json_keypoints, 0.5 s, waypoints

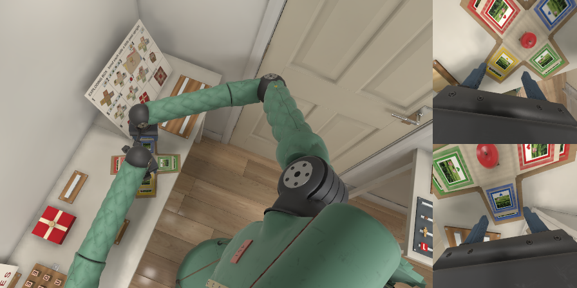R 662 -330 847, 0 0 -100, 85 53 0, 76. L 567 -180 874, 1 0 -100, -50 -87 0, 76. Base. Camera 270 60 2076, 9 -39 -92, -87 -48 12
{"right": {"points": [662.0, -329.5, 967.0, 621.6, -355.1, 847.0, 702.9, -304.7, 847.0]}, "left": {"points": [565.9, -180.4, 993.8, 542.8, -222.3, 873.6, 590.7, -138.6, 873.9]}, "base": [0.0, 0.0, 0.000]}

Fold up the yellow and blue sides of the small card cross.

{"right": {"points": [662.2, -330.1, 967.5, 621.7, -355.6, 847.5, 703.0, -305.2, 847.5]}, "left": {"points": [552.8, -158.9, 967.5, 512.3, -184.8, 847.4, 593.4, -132.6, 847.5]}, "base": [0.0, 0.1, 0.001]}
